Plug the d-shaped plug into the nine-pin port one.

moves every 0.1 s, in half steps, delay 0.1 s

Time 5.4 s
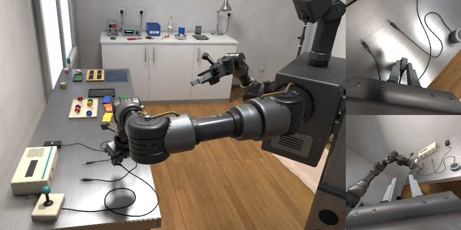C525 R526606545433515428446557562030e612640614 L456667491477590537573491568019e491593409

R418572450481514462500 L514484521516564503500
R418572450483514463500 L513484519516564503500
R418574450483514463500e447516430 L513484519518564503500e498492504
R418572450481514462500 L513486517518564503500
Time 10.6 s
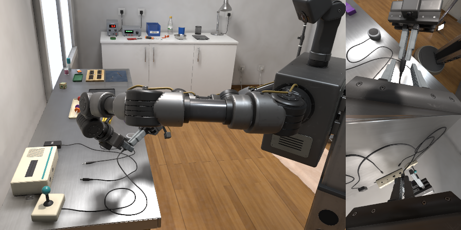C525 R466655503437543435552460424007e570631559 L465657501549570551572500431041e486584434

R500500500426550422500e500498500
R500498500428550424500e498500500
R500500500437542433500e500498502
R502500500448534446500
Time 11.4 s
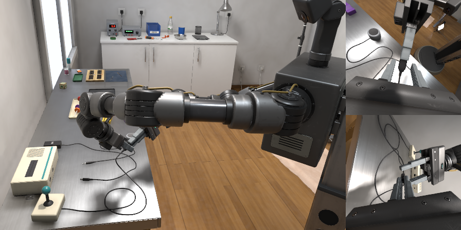C525 R466655503438543434470410470007e570631558 L465657501549570551572500431041e486584434

hold
hold
hold
hold
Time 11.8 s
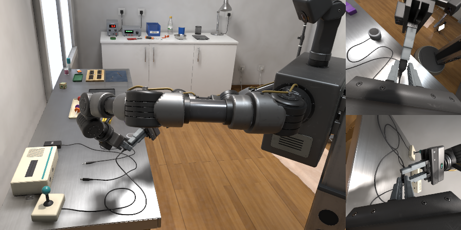C525 R467655503438542434470409470007e571632558 L465657501549570552573500431019e486584433

hold
R500500502500500500521
hold
hold
L502498498
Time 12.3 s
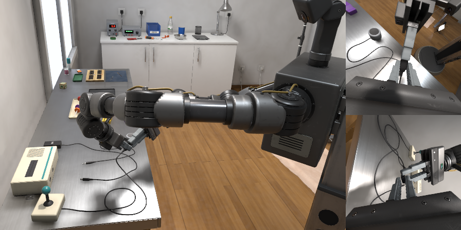C525 R467655503438542434470409470019e571632558 L465657501549570552573500432019e486584433

hold
hold
L500500500
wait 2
R509494509e507508517 L496500498498492500500
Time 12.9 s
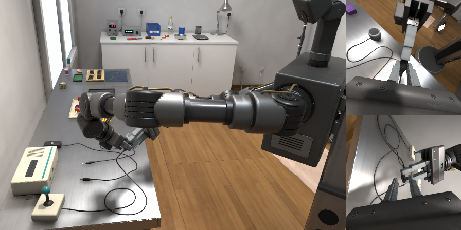C525 R466655503438542434470409470028e571631558 L465657501549570551573500431019e486584433

R520486522 L488502495496482500500
R535476539 L479506488494468498500
R546468548 L471506484492454495500
R554464556 L462510477488442493500
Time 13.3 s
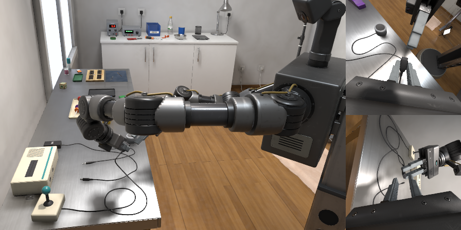C525 R471651508438542434470409470028e573635563 L462658499541572556583496444019e486586428

R552464554500500500500 L456510477487436493500e519518429
R541472543 L454510474487432493500
R528482530 L454510474487432493500
R515490515 L454512470487432493500
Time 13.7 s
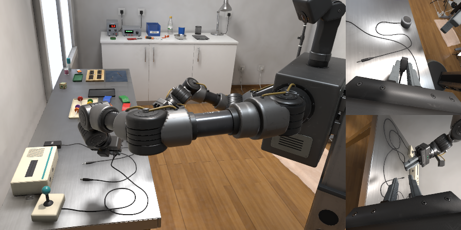C525 R481645518437543435470409470028e579640572 L453660494517576563598488487019e489591414

L454512470487432493500
L454512468487432493500
L454512468487432493500
L456512467487432493500
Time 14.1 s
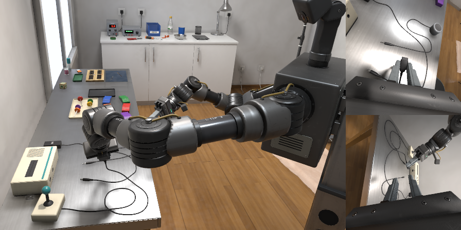C525 R482644519438543434470410470028e580641573 L443663488492582557592484535019e492593406

L458512467487432493500
L458512467485432493500
L458512467485432493500
L458510467485432493500
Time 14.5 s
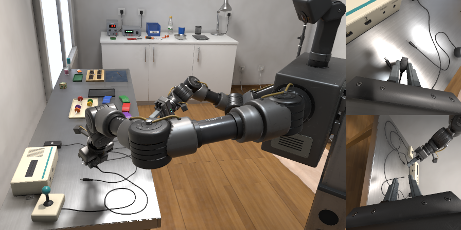C525 R482644519438543434470410470028e580641573 L434665481473587540564485575019e492594406

L461512465485432493500
L463512463485432493500
L463512463487432493500
L463510465487436493500
